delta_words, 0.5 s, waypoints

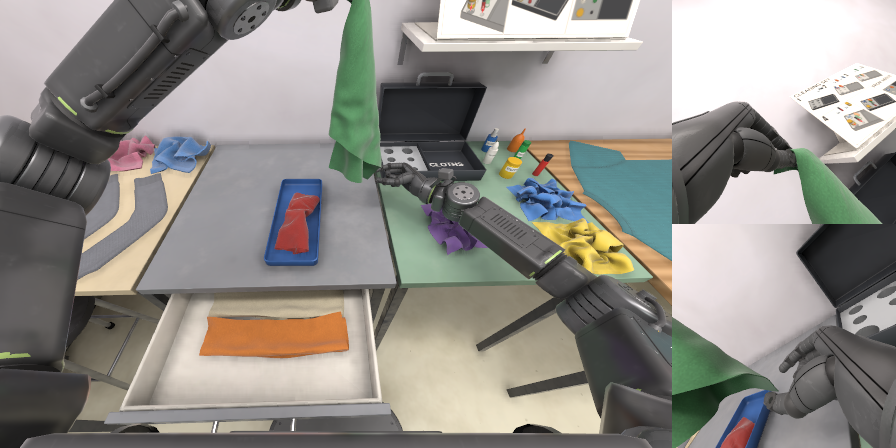R 112 380 499, -99 10 7, 7 0 100, 16, tips 13 19 104, 12 60 105, 5 36 62, -9 34 55, -18 33 50. L 22 33 463, 49 57 66, -23 82 -52, 0, tips 14 -36 105, 13 -46 106, 5 -38 52, -9 -36 47, -18 -35 43. Base. Head 0 49. Camera 1269, 0 75 66, 100 0 0

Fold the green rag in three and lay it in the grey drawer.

R left 27 down 1 away 3 tipaway 0 open 1t500500500i500500500m500500501r500500500l500500500 L right 0 open 1t500481492i504521491m500500500r500500500l500500500
